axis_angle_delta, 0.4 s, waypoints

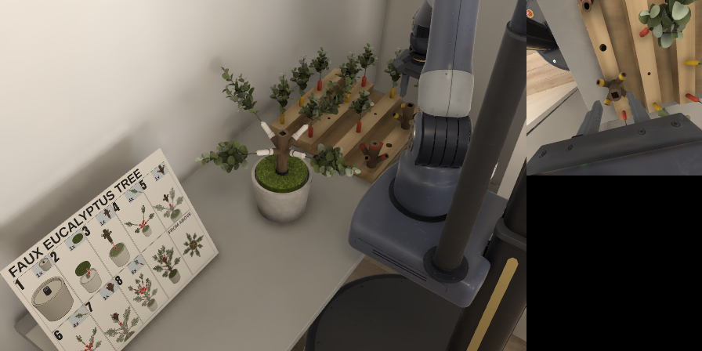R 261 -342 148, 1 0 -100, 100 -1 1, 46. Base. Camera -218 965 1173, 43 -56 -71, -80 -60 -1

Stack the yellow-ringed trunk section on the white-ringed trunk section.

position: 0.2 -0.1 -4.9; rotation: -0.91 0.41 0.02 0.6
base: 0.0 0.0 0.0
